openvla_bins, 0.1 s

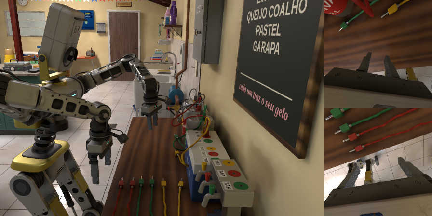R -204 213 850, -2 96 28, -11 28 -95, 110. L -45 85 1215, 5 91 41, -48 38 -79, 38. Base. Camera 553, 2 -96 -28

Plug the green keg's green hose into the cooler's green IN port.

128 128 128 128 128 128 255 131 138 133 135 129 140 87 128 128 128
